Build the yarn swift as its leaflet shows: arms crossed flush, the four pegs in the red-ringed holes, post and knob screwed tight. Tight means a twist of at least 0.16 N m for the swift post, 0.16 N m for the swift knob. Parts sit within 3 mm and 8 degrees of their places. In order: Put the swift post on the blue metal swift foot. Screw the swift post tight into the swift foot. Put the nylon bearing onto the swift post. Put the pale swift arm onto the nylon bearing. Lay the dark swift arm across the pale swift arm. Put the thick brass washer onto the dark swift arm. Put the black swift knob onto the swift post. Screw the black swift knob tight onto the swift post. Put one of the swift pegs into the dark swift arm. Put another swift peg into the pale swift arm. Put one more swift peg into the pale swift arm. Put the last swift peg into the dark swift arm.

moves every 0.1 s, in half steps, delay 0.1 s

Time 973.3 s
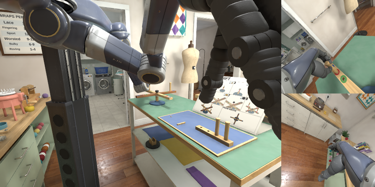C513 R518512276502600500514500401096t515488623i521606624m504606625r487607622l472604602e505506364 L518553586505597524499524403007t515463623i523442625m506440624r490458556l478458551e496539478

Lt500496499i500502499m500502499
Lt500501500i500499500m500499500
Lt500502500i500497500m500498500
Lt500503500i500496500m500497500
Lt500504500i500496500m500496500
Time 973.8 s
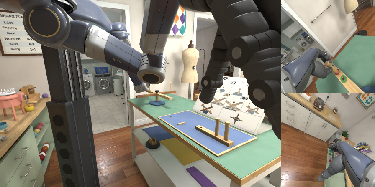C513 R518513276502600500514500401096t515488623i521606624m504606625r487607622l472604602e505506364 L518553586505597524499524403013t515466623i524439625m506438625r490458556l478458551e496539478

Lt500513500i500488500m500488500r500500503l500502504
Lt500513501i500489501r500501504l500501503
Lr500500505l501502506
Lr500501504l501500503
Li500499500r499500503l500500503
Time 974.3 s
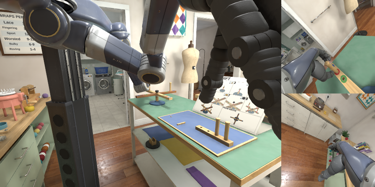C513 R518512276502600500514500401096t515488623i521606624m504606625r487607622l472604602e505506364 L518553586505597524499524403038t515480624i524427626m506426625r490458562l479460556e496539478

Li500499500l500500502
Lm500500501r500500502
hold
L497492498l501500501
L498468496r500501501
L500444493
L511432469503508499500r500501501
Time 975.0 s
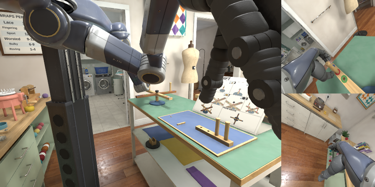C513 R518512277502600500514500401096t515488623i521606624m504606625r487607622l472604602e505506364 L518549585505597524500524403039t514480624i524426626m506426626r490459565l479460559e498538479

L520434440503516499500l500501501
L533456411501522498500r500500501
L541482388499528497500
L545494378501532498500
L545496378501532498500
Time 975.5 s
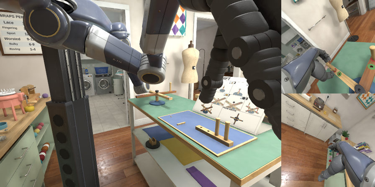C513 R519513276502600500514500401096t515488623i521606624m504606625r487607622l472604602e505506364 L527537564511596525482526405039t515480624i524426626m506426626r490460566l479461560e494544468

L546498379499532497500
L546498379499532497500
L545498378499532497500
L545498378499532497500
L545500378499532497500
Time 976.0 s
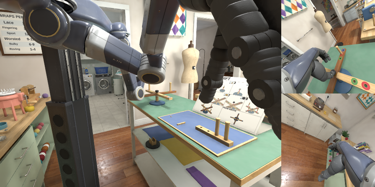C513 R518512276502600500514500401096t515488623i521606624m504606625r487607622l472604602e505506364 L540536532520596522456528415039t515480624i524426626m506426626r490460566l479461560e482550454

L543502377499532497500
L540504378499532497500
L540504378501532498500
L540506378499532497500
L539508380499530497500
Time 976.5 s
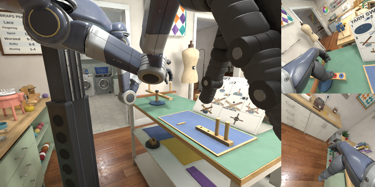C513 R518513276502600500514500401096t515488623i521606624m504606625r487607622l472604602e505506364 L553537498527595516433531432039t515480624i524426626m506426626r490460566l479461560e470552448

L537508379498530499500
L536508378498530499500
L535512379498530499500
L535514379498530499500
L533514378498530499500
